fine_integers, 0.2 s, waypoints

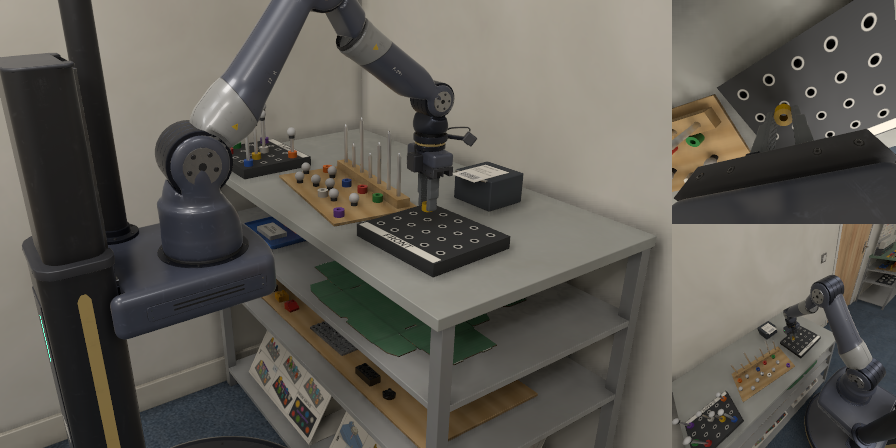R 546 -54 68, -1 0 -100, -17 -99 0, 23. Base. Camera -286 -1011 556, 49 78 -39, 84 -54 -2
54561,-5365,6768,31280,-2658,-105,2332,0,0,0

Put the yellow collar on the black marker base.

54558,-5237,6702,31231,-2833,-39,1455,13,43,-7
